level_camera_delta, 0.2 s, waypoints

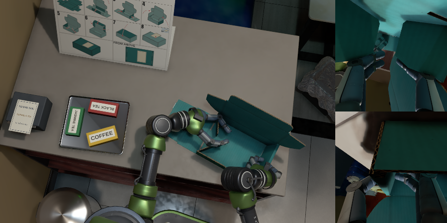R 339 1327 218, 29 84 46, -90 8 42, 18, tips 0 -19 142, 12 20 144, -12 14 143. L 203 1290 312, 90 24 -37, 35 12 93, 25, tips 0 20 145, 12 -21 147, -12 -22 147. Base. Camera 1365, 0 96 29, 100 0 0

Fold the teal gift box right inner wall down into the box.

R503506500495499490485t500515494i500483495m500493498 L500508500495500499497t500498499i500503499m500504499 B500500500
